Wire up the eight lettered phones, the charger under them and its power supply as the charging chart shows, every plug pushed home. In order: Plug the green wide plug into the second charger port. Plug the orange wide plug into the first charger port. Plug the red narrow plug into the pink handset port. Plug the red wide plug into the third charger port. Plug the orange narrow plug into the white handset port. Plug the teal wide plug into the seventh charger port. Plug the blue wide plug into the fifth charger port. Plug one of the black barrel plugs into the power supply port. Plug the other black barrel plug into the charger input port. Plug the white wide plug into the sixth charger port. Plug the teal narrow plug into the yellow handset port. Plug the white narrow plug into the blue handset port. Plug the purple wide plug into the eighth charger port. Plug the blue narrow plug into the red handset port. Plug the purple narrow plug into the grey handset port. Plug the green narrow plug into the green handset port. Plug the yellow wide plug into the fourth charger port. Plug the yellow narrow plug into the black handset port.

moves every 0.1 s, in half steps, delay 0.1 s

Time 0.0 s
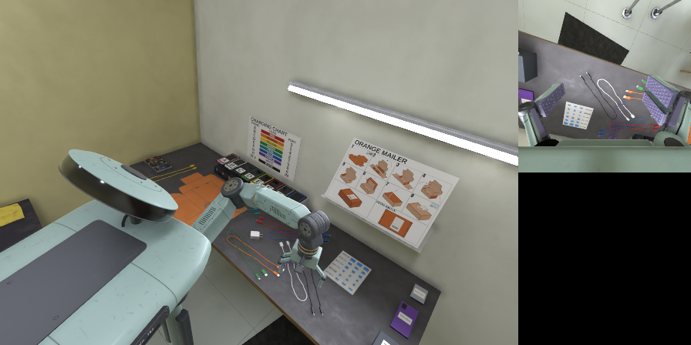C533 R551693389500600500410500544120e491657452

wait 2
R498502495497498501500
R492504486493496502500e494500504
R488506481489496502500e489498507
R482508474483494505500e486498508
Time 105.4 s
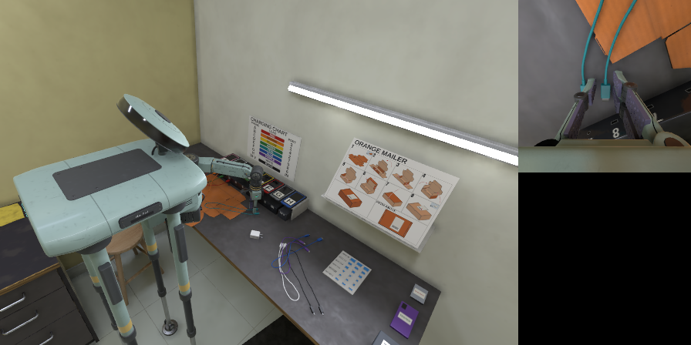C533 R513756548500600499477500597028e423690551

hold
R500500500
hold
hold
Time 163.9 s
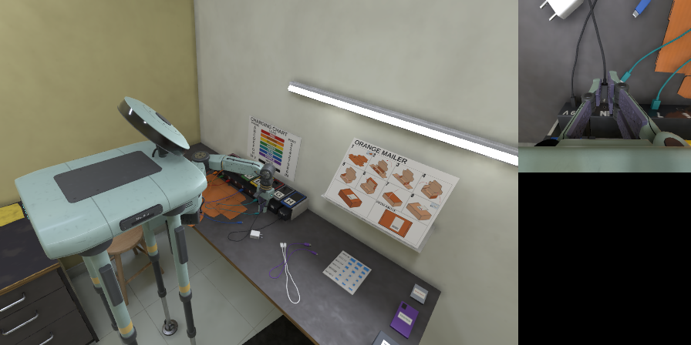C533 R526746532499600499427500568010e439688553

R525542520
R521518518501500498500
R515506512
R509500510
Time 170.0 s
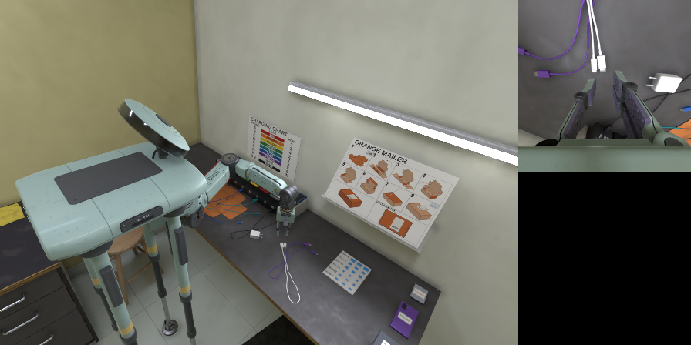C533 R550742488500600500400500507028e478681543

R503500491
hold
R501500498500498500500
hold
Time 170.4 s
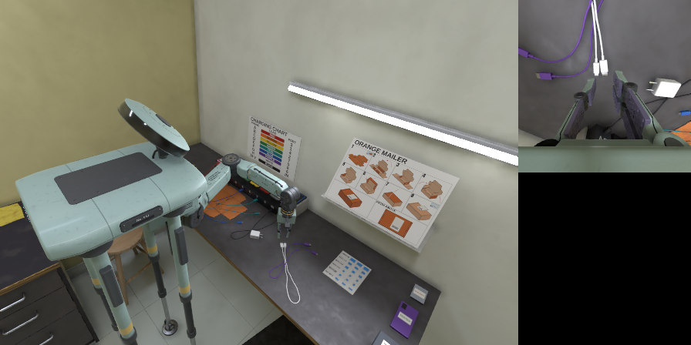C533 R550742486500600500400500505028e479681542

hold
R498506506500492500506
R495512509500480500500
R493522514498460499500e487502506
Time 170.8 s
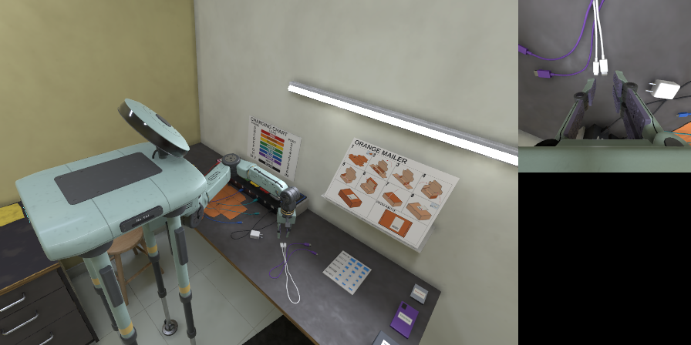C533 R550744487500600500400500498033e479681543

R489532517498448499500e482502508
R489536519500450500500
R493536514500462500500
R495536507500478500500
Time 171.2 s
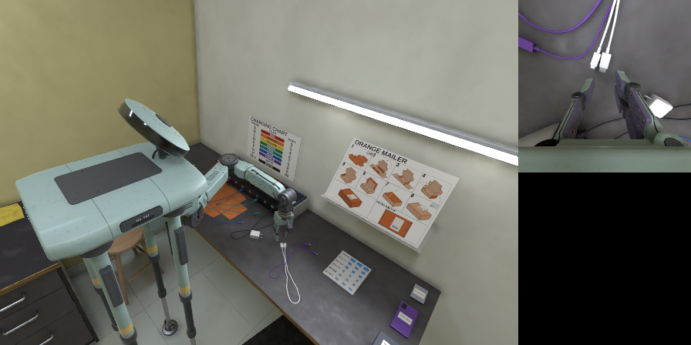C533 R548751491500600500407500464034e475683544

R501534498
R504522489
R509508482501502498500
R508502479501508498500
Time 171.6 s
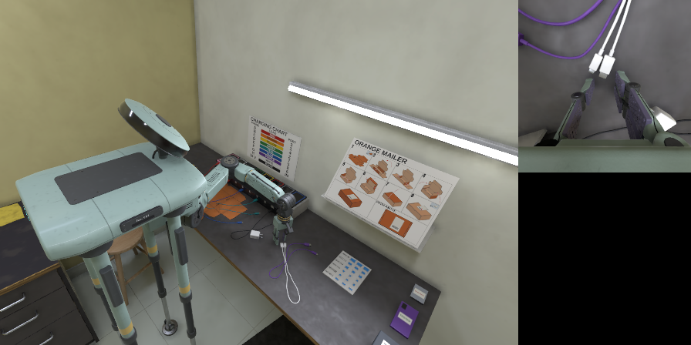C533 R549756489500600500408500461034e477686544

R504500482500516500500
R501500485500520500500
R501500485500520500500
R501500485500520500500
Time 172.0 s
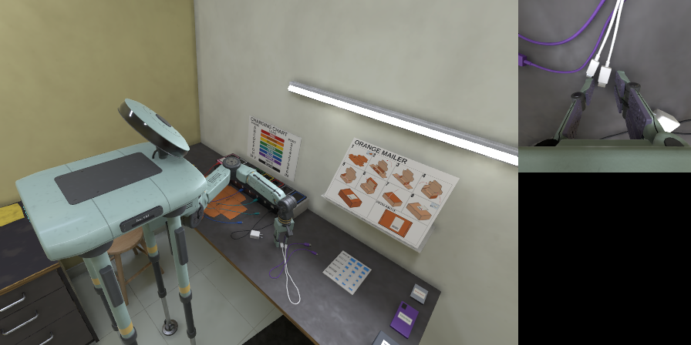C533 R549756485500600500404500473034e480686543

R499500485500520500500e511496493
R501500481500520500500e514494492
R499500478500520500500
R501500481500516500500
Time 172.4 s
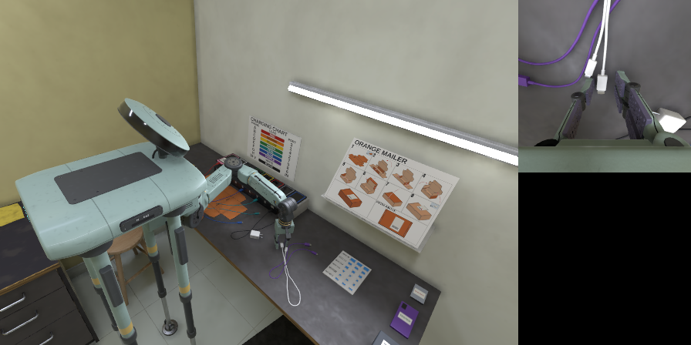C533 R549756481500600500401500488034e482686541

R500500487500512500466
R500500494
R499500497500502500500
hold
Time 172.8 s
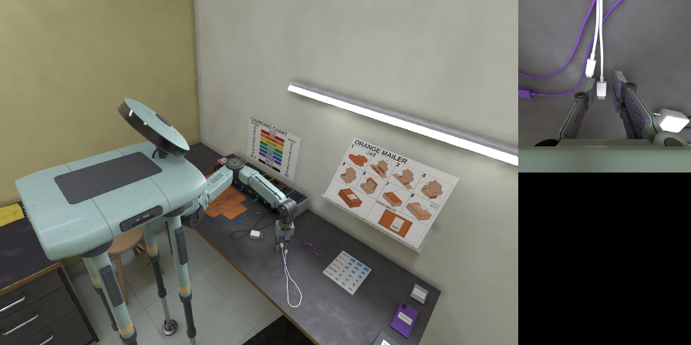C533 R549756480500600500400500494019e483686541

hold
hold
hold
hold
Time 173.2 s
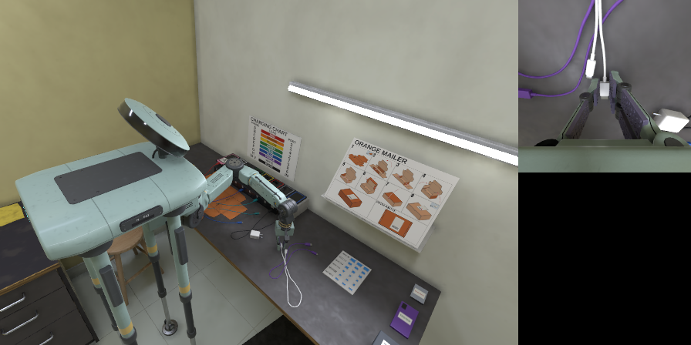C533 R549756480500600500400500494015e483686541

hold
hold
R500500500500500500510
R500500500500500500508
hold
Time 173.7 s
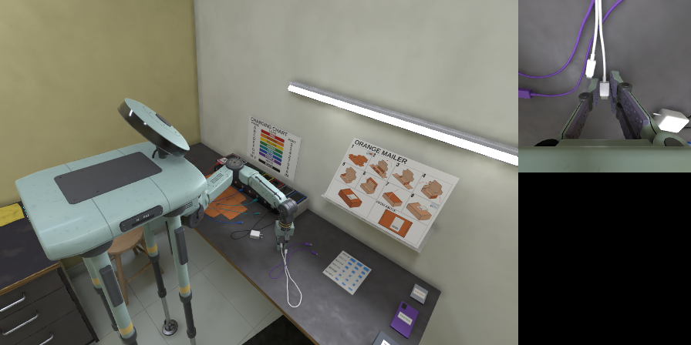C533 R549756480500600500400500494023e483686541

hold
R501500498
R499500496
R500500494500500500477
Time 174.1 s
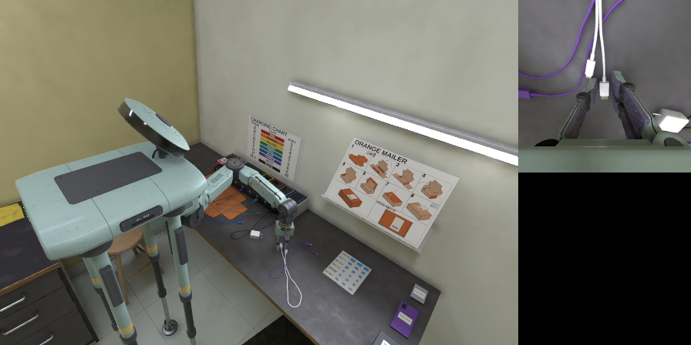C533 R549756479500600500400500494023e483686541

hold
hold
hold
hold
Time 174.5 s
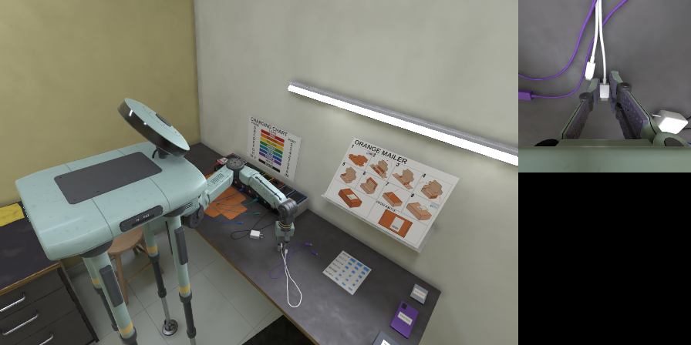C533 R549756479500600500400500494015e484686540

hold
hold
hold
R500486500
R499468502
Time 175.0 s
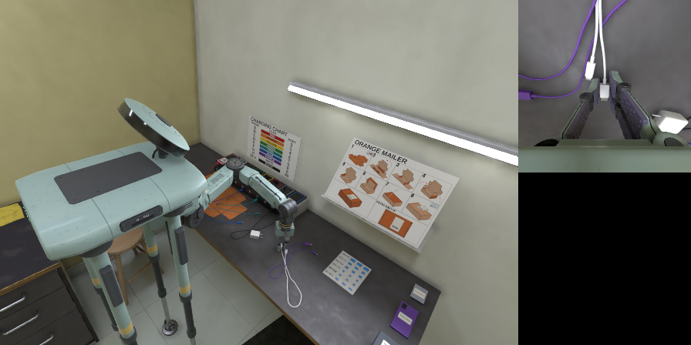C533 R549756479500600500400500494015e484686541

R498442506500502500500
R493424514500504500500e479460505
R479426541500510500500e456462516
R462438569500518500500e430476528
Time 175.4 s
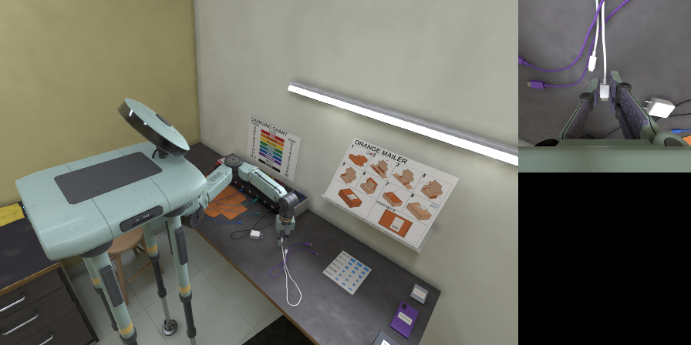C533 R548742481501600500400501497015e478679542

R448456590499522502500e409488535
R442466600499526502500e398496533
R431474602499528502500
R422482597501528503500
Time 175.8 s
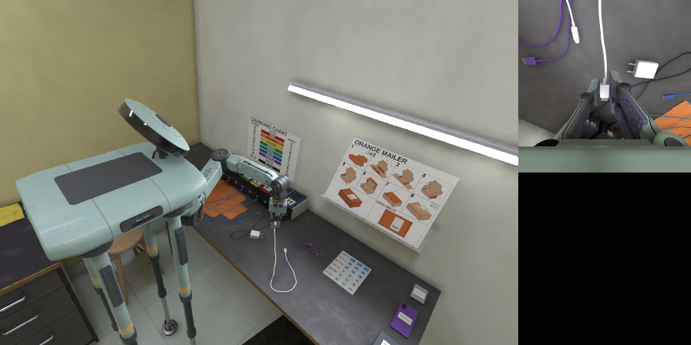C533 R536733501501600499401501514015e456678550

R414492590502526501500e384516515
R408498588502528501500e378516507
R408500583501528503500e381522499
R407502585501528503500e386526490
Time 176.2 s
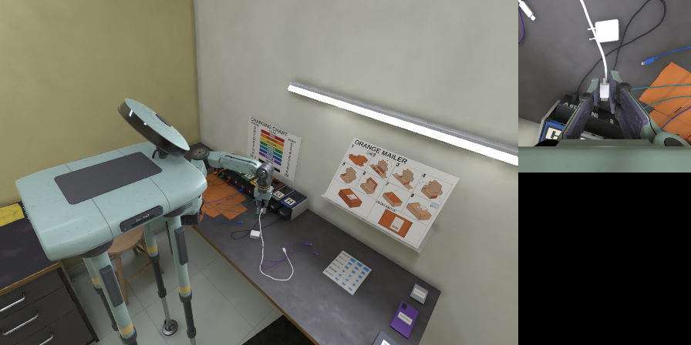C533 R517731520501600500406501535015e429682551

R415508592499528502500e393528484
R425514600499528502500e411526480
R444524605501528503500e438526484
R456530614502528501500e458526487
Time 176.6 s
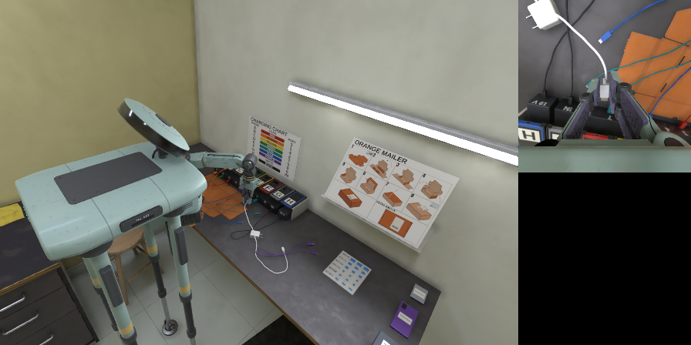C533 R500733541500600499416501554015e410689548

R466532609502524501500
R474538595502520501500
R484554567502516501500
R495566537
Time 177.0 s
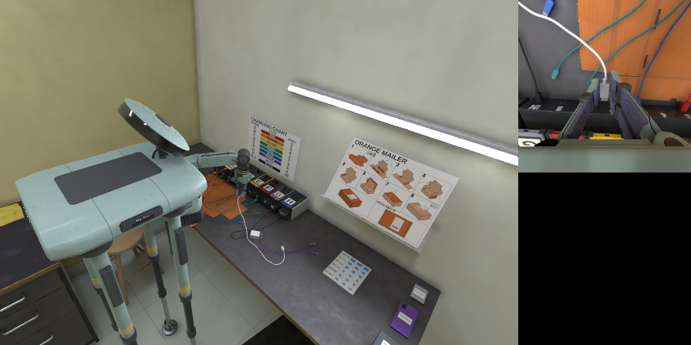C533 R493741563500600498426501567015e405695546

R508558524504502499500e506526502
R520542522e515512505
R520520520
R516506514500500500500
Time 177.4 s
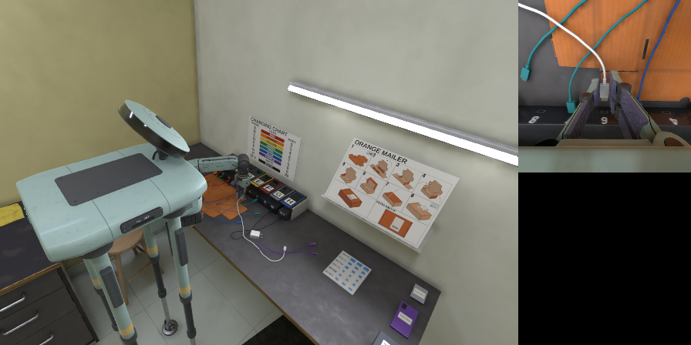C533 R495752569500600500428500569015e408699547

R510504508
R507500505
hold
hold
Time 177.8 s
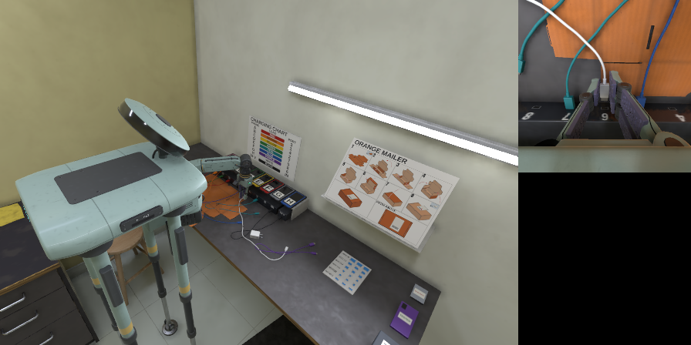C533 R497752570500600500428500569015e410699548

hold
R504500506
R509500512
R512502513
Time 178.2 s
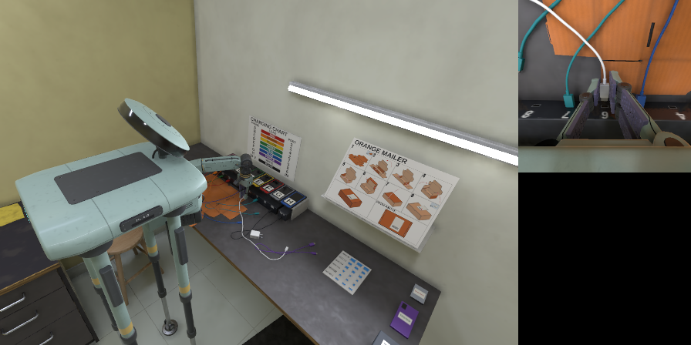C533 R498752571500600500428500569015e411699548

R514502514
R512500513
R511500510
R509500510
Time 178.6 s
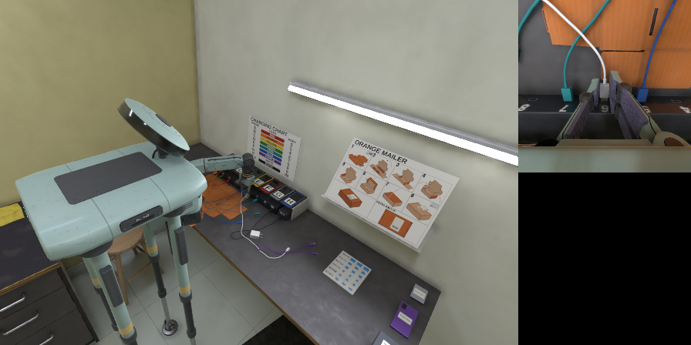C533 R500752574499600499428500569015e414699549

R511500510
hold
R508500507503500497500
hold
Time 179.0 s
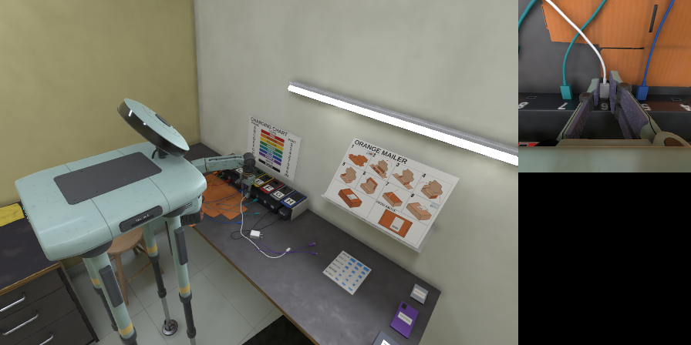C533 R501752574499600499428500569015e415699550

hold
R509500510
R512500513
R511500510
R511500510
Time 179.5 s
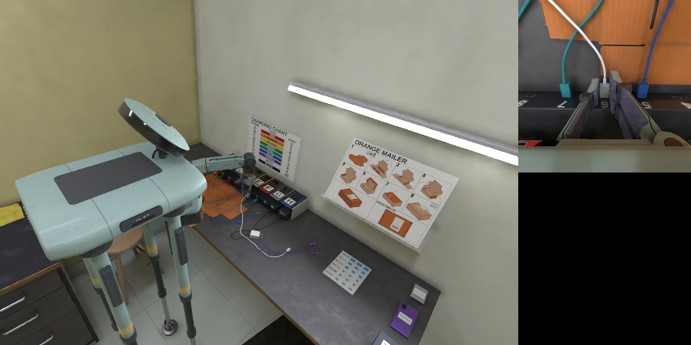C533 R501752575499600499428500569015e416699550

hold
hold
R506500507
R503500503
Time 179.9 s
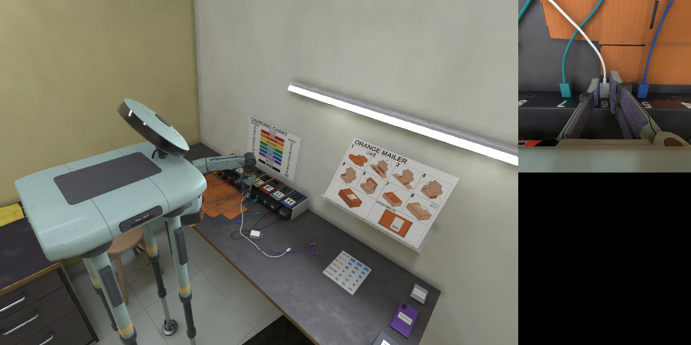C533 R501752575498600499428500569015e416699550

R500500500
R499500497
hold
hold
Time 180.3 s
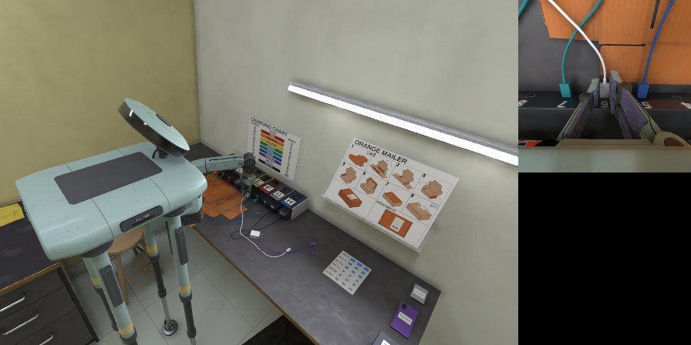C533 R501752575500600500428500569015e415699549

R501500498498500499512
hold
R500500500500500500500
hold
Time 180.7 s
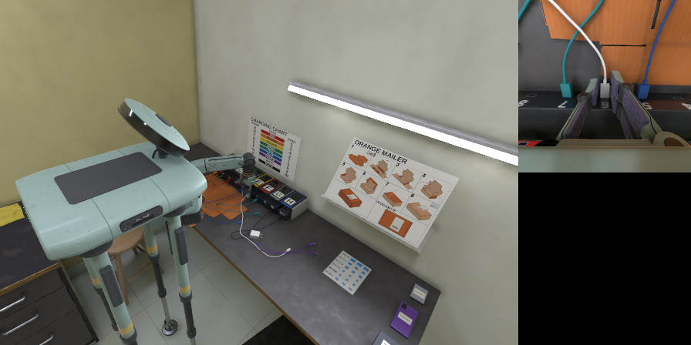C533 R501752575500600500428500569026e415700549

R498498499
R494494493
R491486490e486484497
R492466493
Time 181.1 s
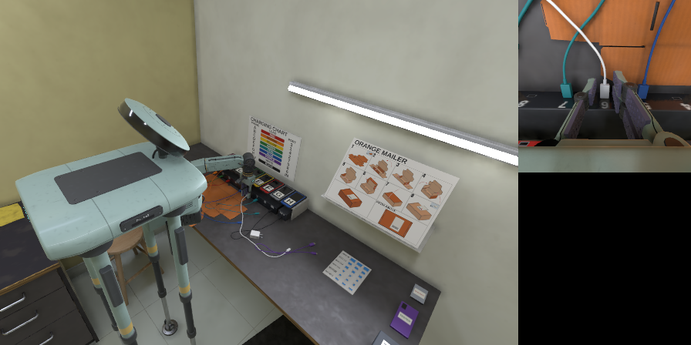C533 R500751574500600500428500569027e413698549

R497450497500500500497
R505458493500504500500
R510478484500508500500
R525492467500518500500
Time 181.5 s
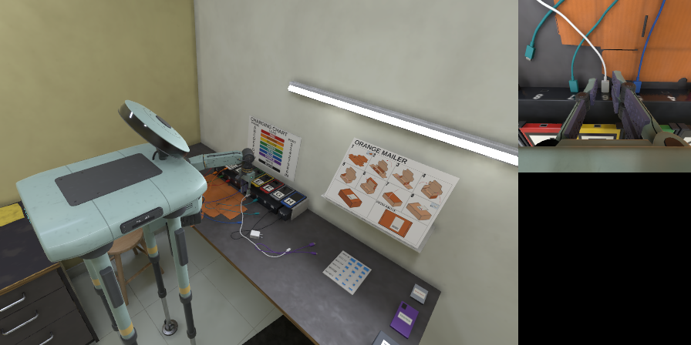C533 R500743572500600500429500570024e414694549

R539498446499528502500
R553500424499538502500e539494510
R563500410500544500500e547496511
R559500415500542500500e550498510
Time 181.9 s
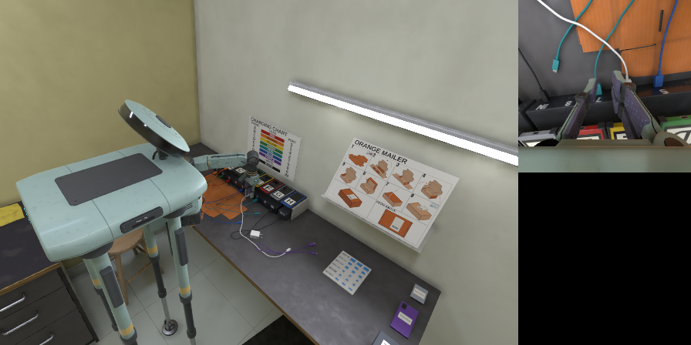C533 R510742559500600500447500585024e422693551

R553502426498538499500e550500508
R537500445498528499500
R527498461498520499500
R517500476500512500500
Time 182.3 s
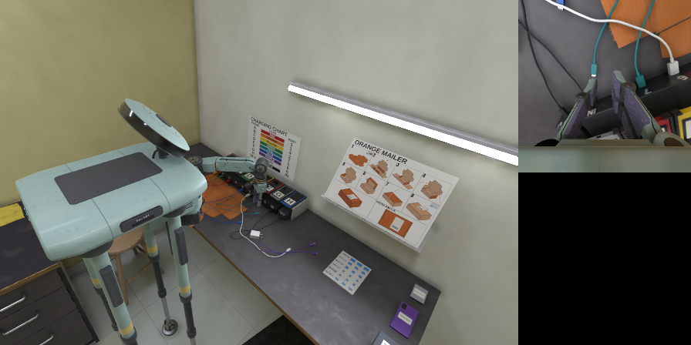C533 R520742544500600500471500596024e431693552

R512502485500508500500
R505500491
R502500494498502499500
R501500498
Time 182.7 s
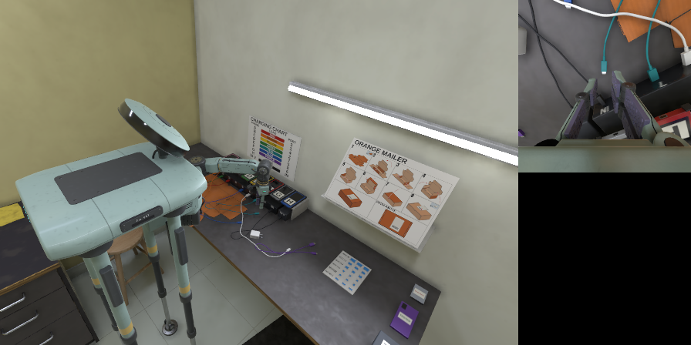C533 R522742541500600500475500597024e433694553

hold
hold
hold
R490510498
R481524495
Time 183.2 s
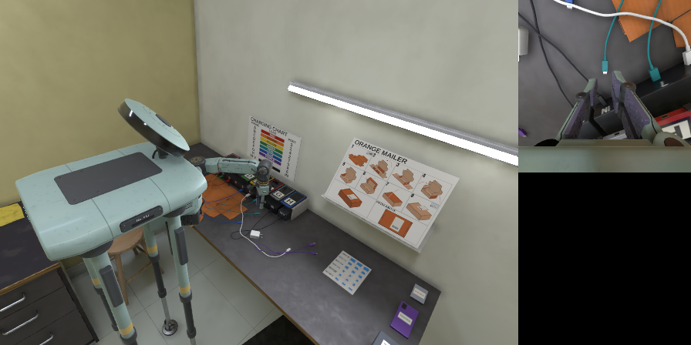C533 R522743541500600499476501597024e432694553

R473538492502502501500
R469546491
R476544496
R488534498e482512498
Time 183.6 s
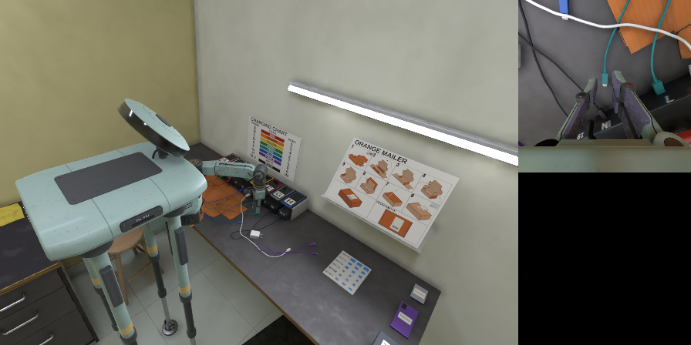C533 R516751539500600500477500597024e427700552

R494528498
R498520499
R500512500
hold
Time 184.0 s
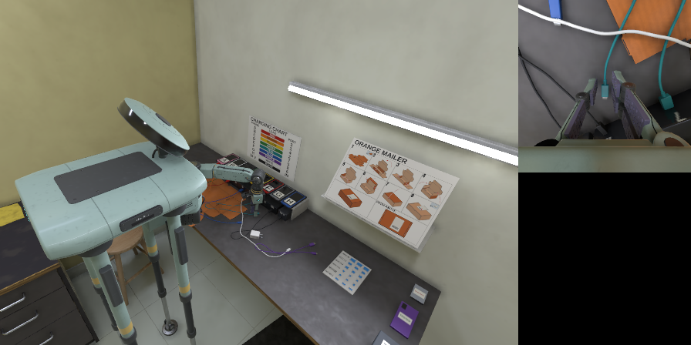C533 R515757539500600500477500597024e426701552

R500500500501500498490
R500500500500500500490
R500500500500500500476
hold
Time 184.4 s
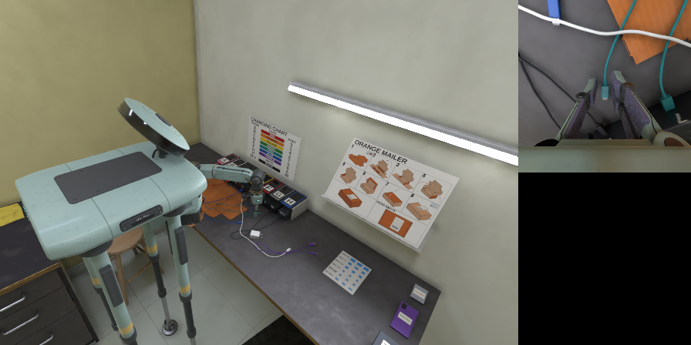C533 R515757539500600500477500597024e425701552

hold
hold
hold
hold
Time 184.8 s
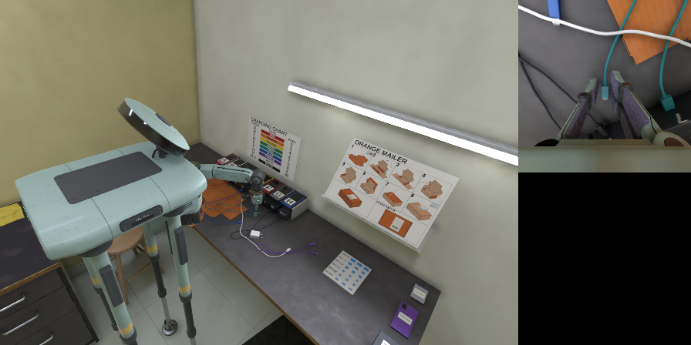C533 R515757539500600500477500597013e425701552

hold
hold
hold
hold
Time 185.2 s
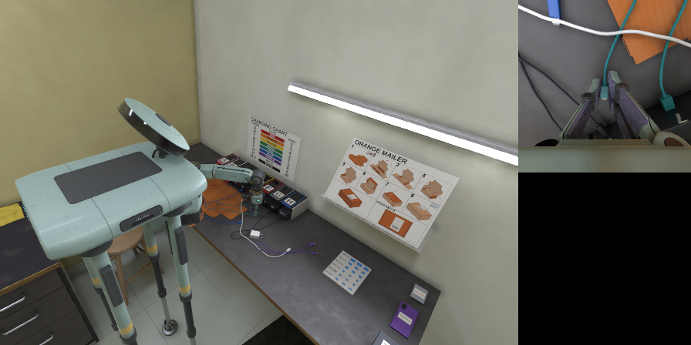C533 R515757539500600500477500597011e425701552

R502486501
R502466501
R499436502
R496412505500496500500
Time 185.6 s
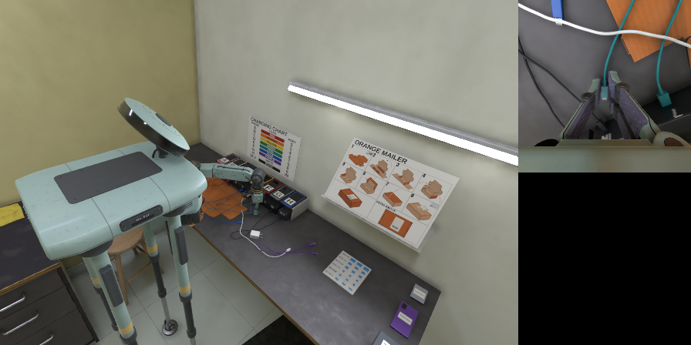C533 R515751539500600500477500597011e426698552

R486410520500488500500e488442498
R476422542499476502500e473422492
R461450573499460502500e458436487
R449478592500448500500e450472486
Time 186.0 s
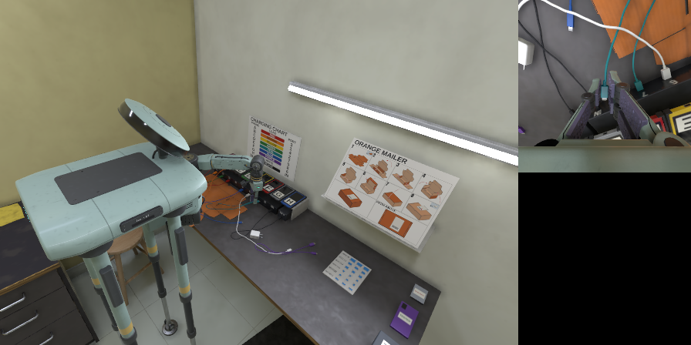C533 R511733546500600501464499593011e420684550

R447496593500448500500e454492487
R453500581500454500500
R467506560502466501500
R482510538502480501500
